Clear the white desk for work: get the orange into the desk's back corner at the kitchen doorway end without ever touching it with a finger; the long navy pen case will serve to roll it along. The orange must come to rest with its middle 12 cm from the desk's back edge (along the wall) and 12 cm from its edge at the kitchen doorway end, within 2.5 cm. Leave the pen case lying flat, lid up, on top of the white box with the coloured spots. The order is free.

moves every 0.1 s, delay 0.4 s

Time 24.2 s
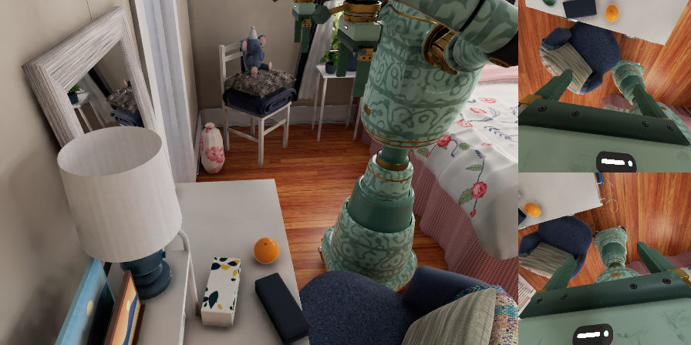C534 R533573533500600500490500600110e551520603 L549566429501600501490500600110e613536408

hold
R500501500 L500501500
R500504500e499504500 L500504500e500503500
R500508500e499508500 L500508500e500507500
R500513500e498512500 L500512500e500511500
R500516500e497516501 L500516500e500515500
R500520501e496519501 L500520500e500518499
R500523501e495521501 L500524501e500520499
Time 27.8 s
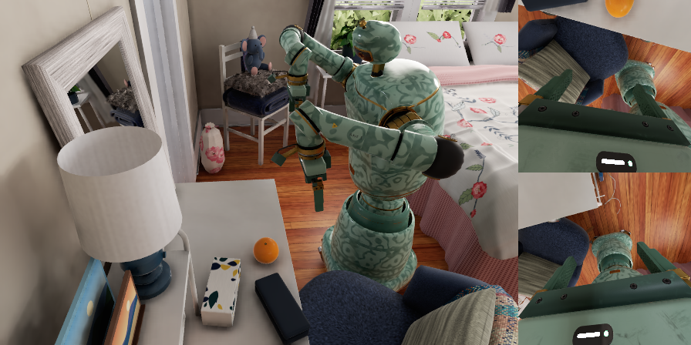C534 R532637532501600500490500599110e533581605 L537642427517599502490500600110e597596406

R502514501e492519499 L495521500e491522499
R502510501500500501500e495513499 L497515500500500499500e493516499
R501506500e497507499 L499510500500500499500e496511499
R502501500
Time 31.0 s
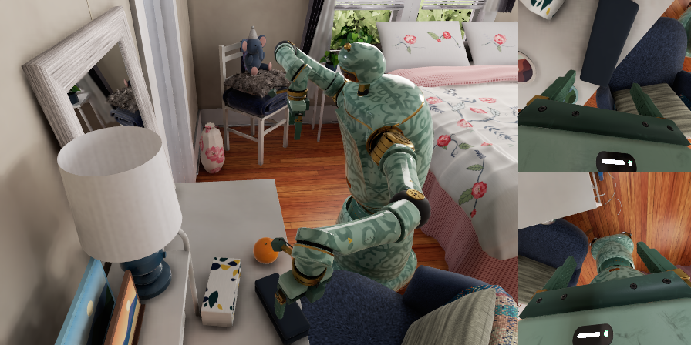C534 R533649533501600500490500600110e526596605 L524677370494599514586498551099e588630402

hold
L500499500500501500500
hold
L500499501500500500500
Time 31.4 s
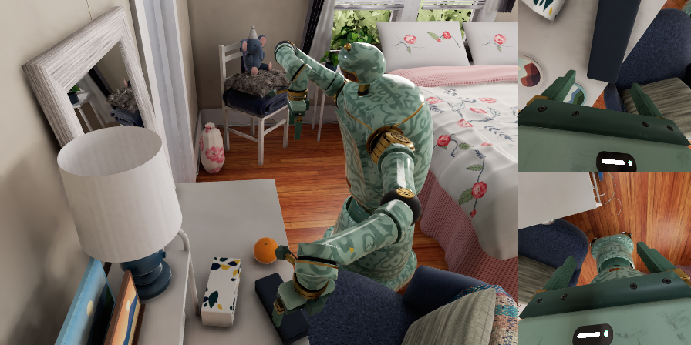C534 R533649533501600500490500600110e526596605 L524678366492598516590501543099e584630403

hold
hold
hold
hold
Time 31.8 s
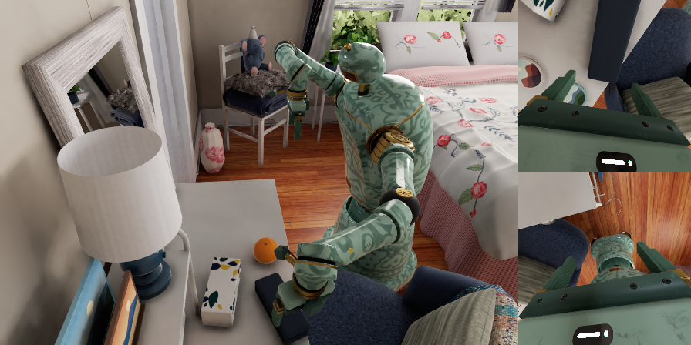C534 R532649533501600500490500600110e526596605 L523678366492598516590500543099e583630404

L500505501
L499512502
L498521503
L497528504
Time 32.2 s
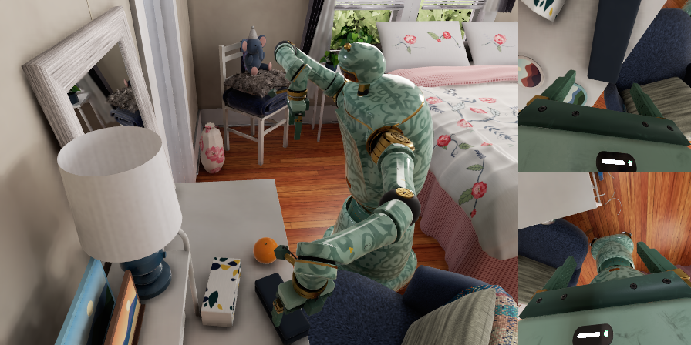C534 R533649533501600500490500600110e526596605 L523678366492598515590500543099e583630404

L498532505e500505498
L498531505e500505499
L498523504500500500500
L499516503
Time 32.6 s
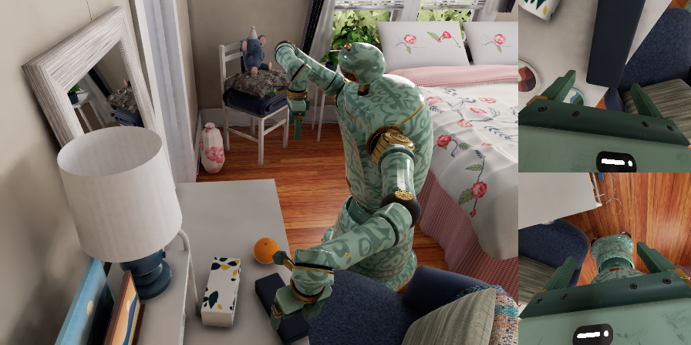C534 R533649533501600500490500600110e526596605 L523685367492598516590500543099e584632403

L500507501
hold
hold
L500499501500500500460
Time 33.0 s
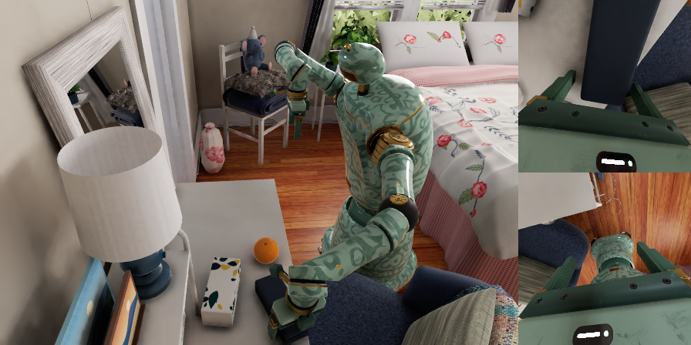C534 R532649533501600500490500600110e526596605 L522697369493598516590500543099e583635403

L500499501500500500460
L500499500500500500460
L500499500500500500490
L501499500500500500490
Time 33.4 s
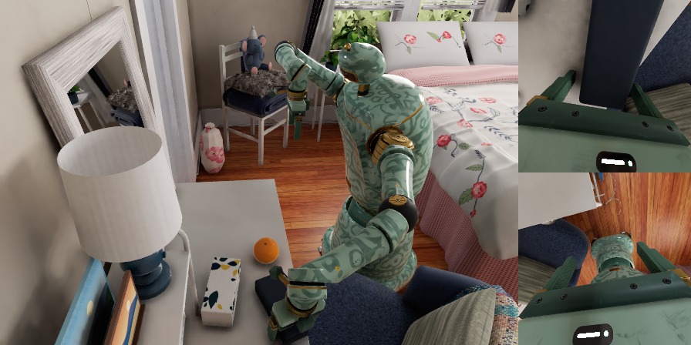C534 R533649533501600500490500600110e526596605 L522698369493598516590500543098e583635403

L501499501500500500490
hold
L500499500
hold
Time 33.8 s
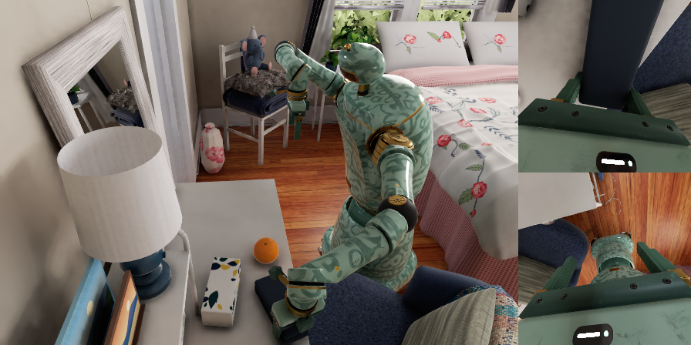C534 R533649533501600500490500600110e526596605 L521698369493599516590500543071e583635403

hold
hold
hold
hold
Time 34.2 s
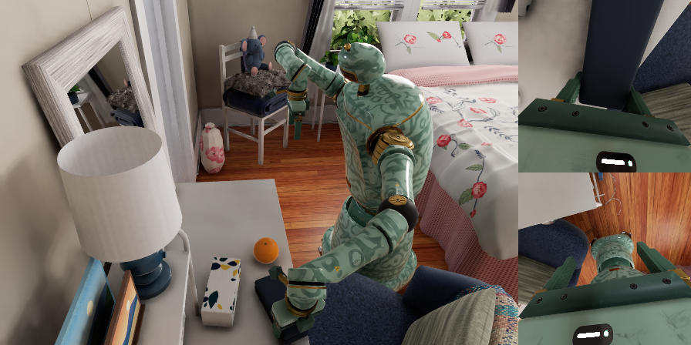C534 R533649533501600500490500600110e526596605 L521698369493599516590500543071e583635403

L501498501
hold
hold
hold
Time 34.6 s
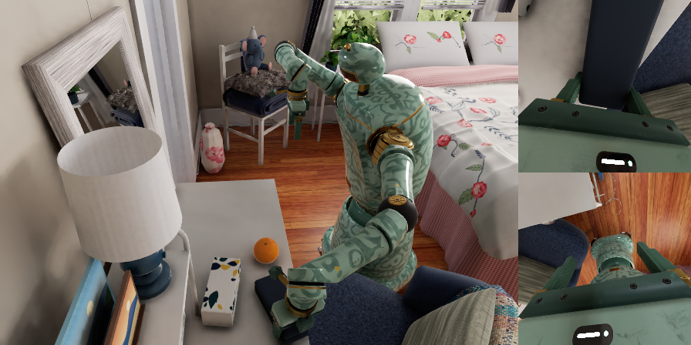C534 R533649533501600500490500600110e526596605 L521698369493599516590500543071e583635403

R500500500499500501500 L501494501
R500500500498500503500 L503487502
R500499500497499505500 L506475504
R500498499496499506500 L508464506
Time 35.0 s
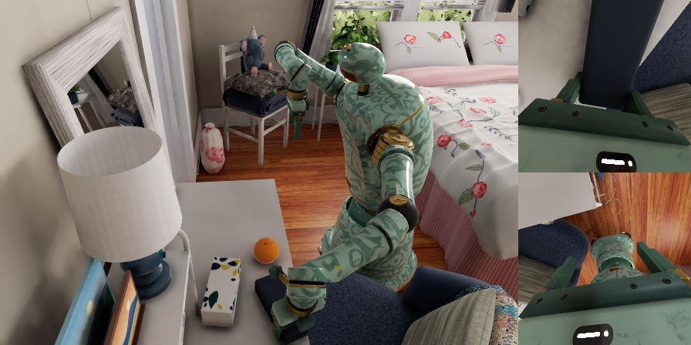C534 R532649533501600500490500600110e526596605 L522698369493599515590500543071e583635403

R499499499494499509500 L510455508
R498499499492499511500 L513451510500499499500
R497499499492498511500 L518455515498495498500
R498498498492498511500 L524463519496491497500
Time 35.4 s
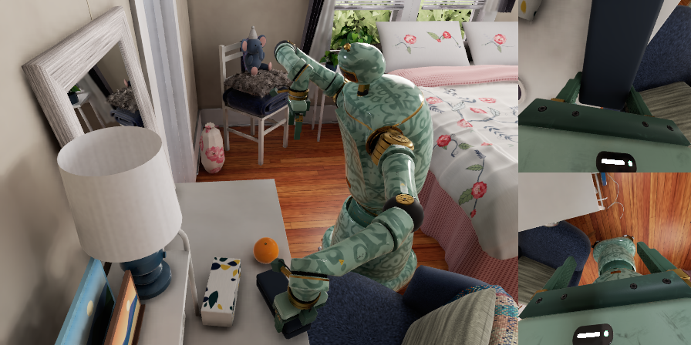C534 R532649532496600497489502599110e526596606 L523691370493599515590500543071e586634403

R498498498492499512500 L528477520494487496500
R498498499492499512500 L529488521494485494500
R498498499493499510500 L528495520494486494500
R498499499495499508500 L525498518495488495500
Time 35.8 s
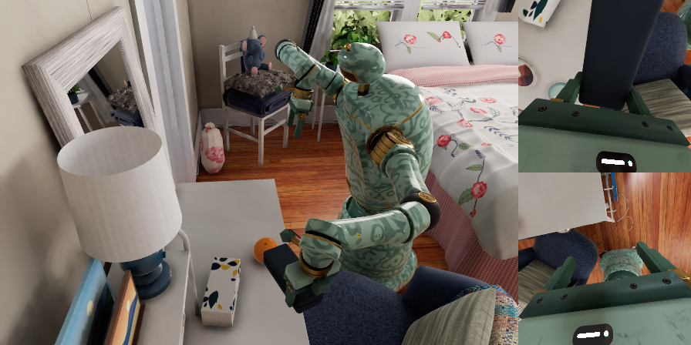C534 R531649532481597486486511598110e527596610 L529672375493599512588500547071e594631401

R499499499497499505500 L518499513496491496500
R500499500498499503500 L511500508498494498500
L505500505499497499500
hold
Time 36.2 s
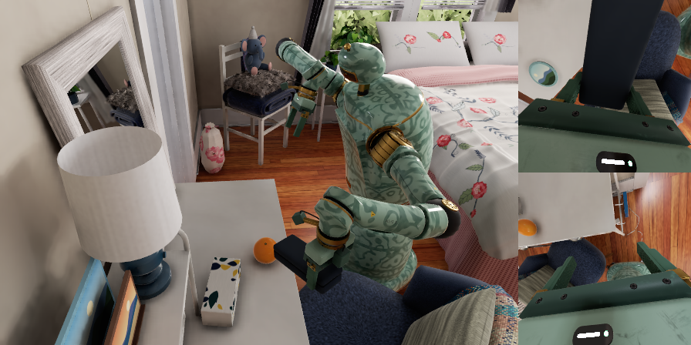C534 R530648531466591476482519596110e528595613 L541667383499600500577501564071e606635400

L501499500
hold
hold
hold
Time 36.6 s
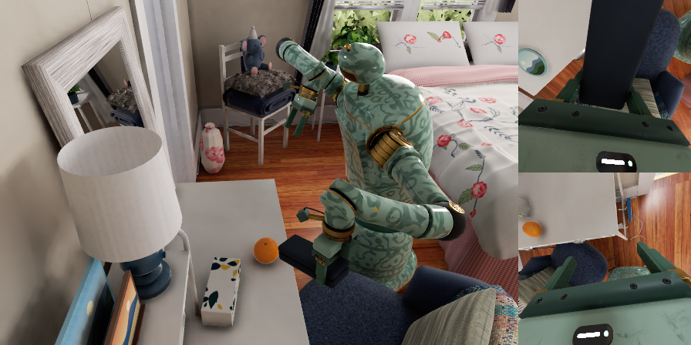C534 R530648531463589473480521596110e528595614 L545667386502600497572501570071e611637401

hold
R501499501
hold
hold
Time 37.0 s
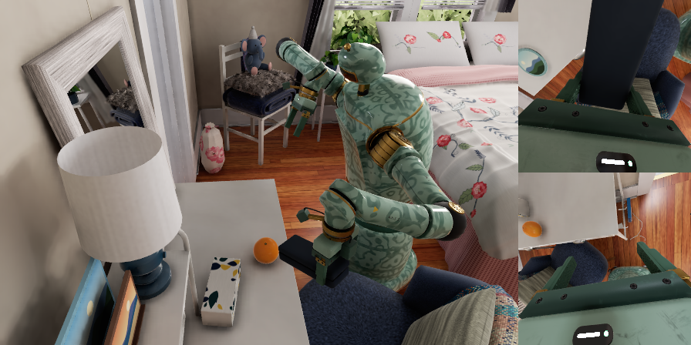C534 R530648531463589473480521596110e528595614 L545667386502600497572501570071e610637401

R501499500
hold
L500500501
L500504501
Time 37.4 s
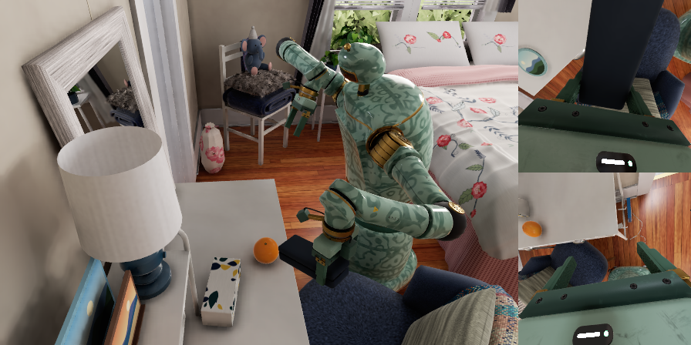C534 R530648531463589473480521596110e528595615 L545668386502600497572501570071e610637401

L499511502501500500500
L498518503
L497526504e503507501
L496533505e504508502
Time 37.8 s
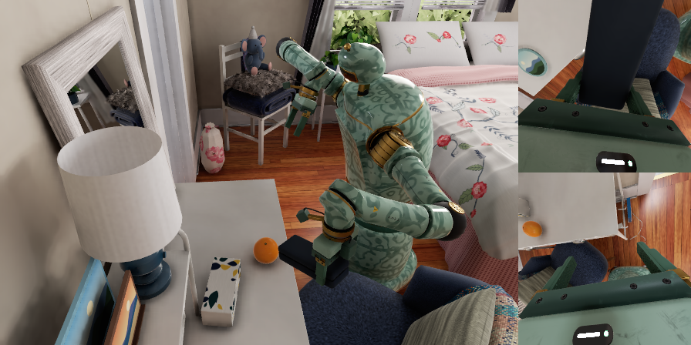C534 R530648531463589473480521596110e529595614 L545668386502600497572501570071e610637401

L495533506e502506501
L493524508e499501501
L492515510e496500500
L491506510
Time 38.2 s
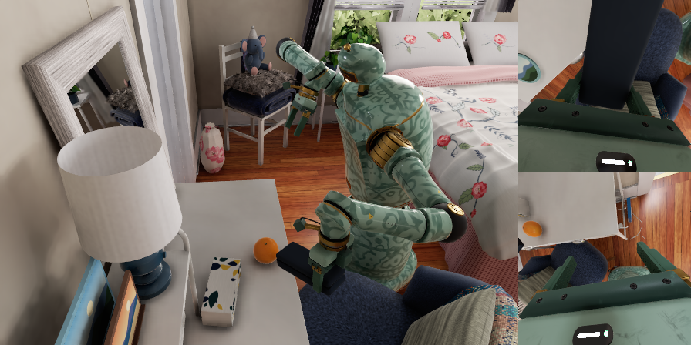C534 R530648531463589473480521596110e528595614 L544678387503600498572500570071e611639401

L492501509
L493498508
L494498507
L493498508
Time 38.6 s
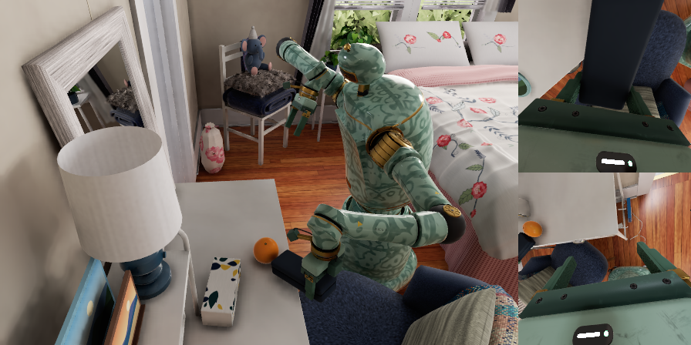C534 R530648531463589473480521596110e529595614 L541688391503600498572500570071e611640401

L492499509
L490499511
L490499511
L490499511
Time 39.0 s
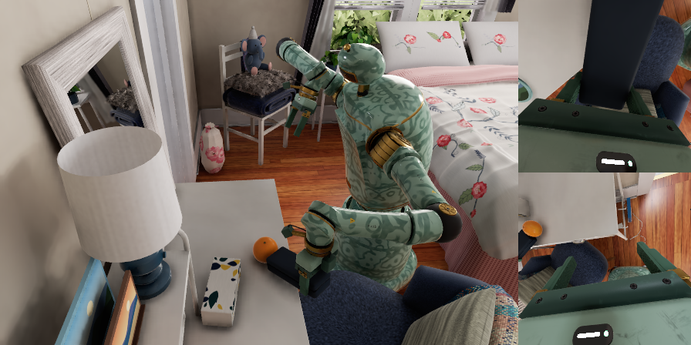C534 R530648531463589473480521596110e528595614 L537688394502600498572500570071e608639400

L490499511
L490499511
L490499511
L490498511
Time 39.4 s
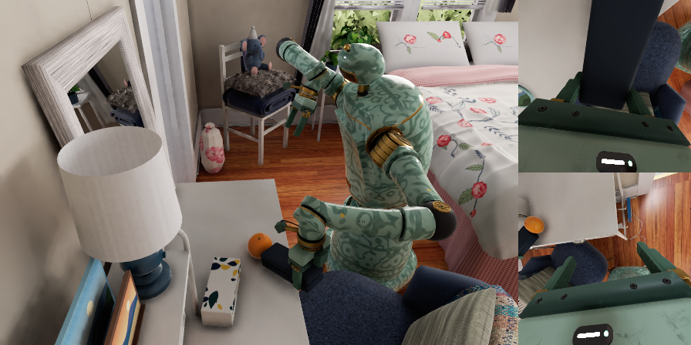C534 R530648531463589473480521596110e528595614 L533688398503600498572500570071e605637400

L490498510
L490499510
L491499510
L493499508
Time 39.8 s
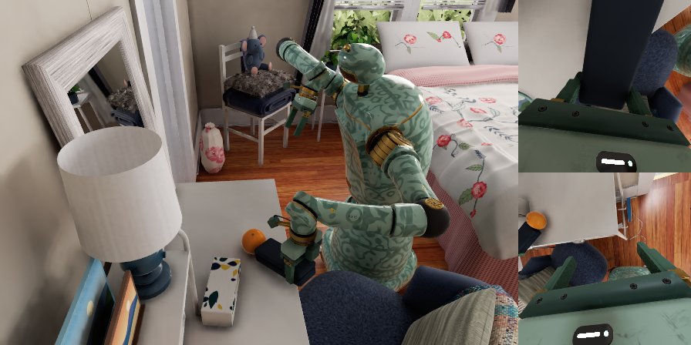C534 R530648531463589473480521596110e528595614 L529688403502600498572500570071e600635400

L496499505
L498499503
hold
hold
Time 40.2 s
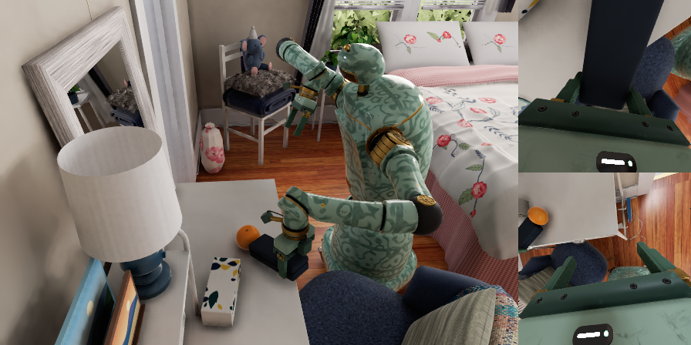C534 R530648531463589473480521596110e528595614 L525688407503600498572500570071e596633401

hold
L499499502
L496498503e495494500
L494498505500501500500
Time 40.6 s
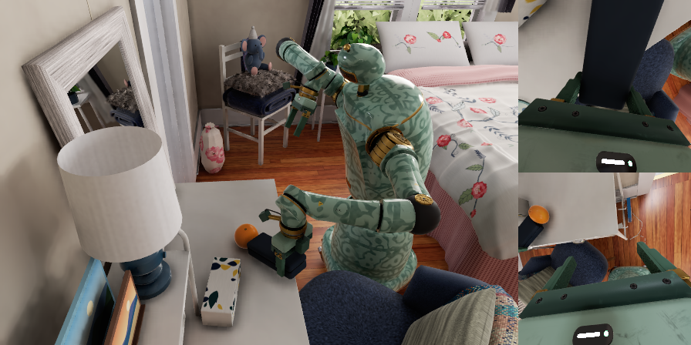C534 R530648531463589473480521596110e528595614 L524688408502600498572500570071e594633401

L493498507
L492500509
L491499509
L490498510
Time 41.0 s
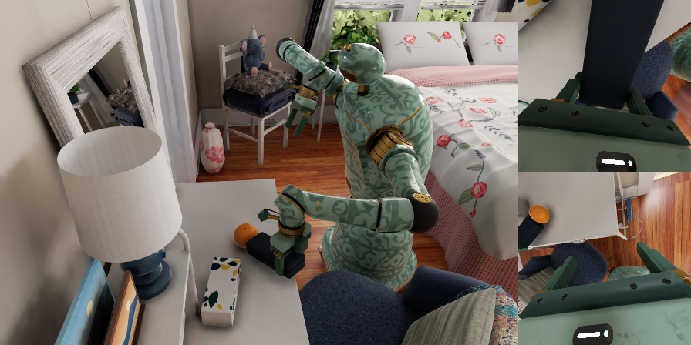C534 R530648531463589473480521596110e528595614 L523687409503600498572500570071e593632401

L491499511
L491499511
L491499510
L490498510
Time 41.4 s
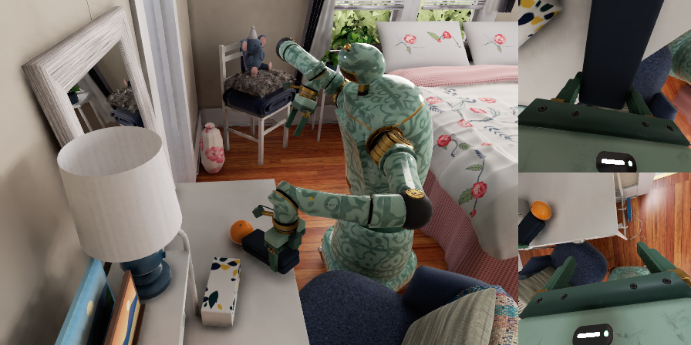C534 R530648531463589473480521596110e528595614 L519688412503600498572500569071e589630402

L490499510
L491499511
L492499511
L493498509
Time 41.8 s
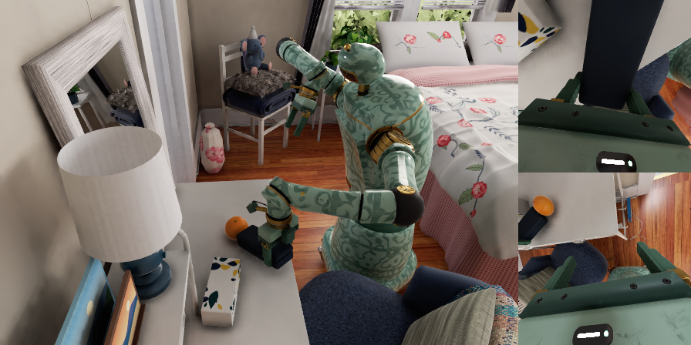C534 R530648531463589473480521596110e528595614 L515688417503600498572500569071e585628403

L494498506
L497499503
hold
hold
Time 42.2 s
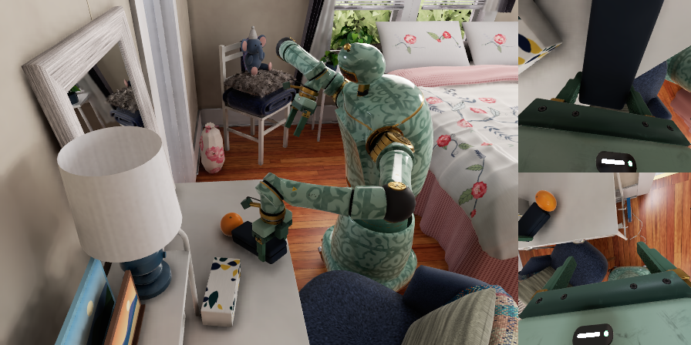C534 R530648531463589473480521596110e528595614 L511688421503600498572500569071e580627405

L500498501
hold
L498499502
L496499504
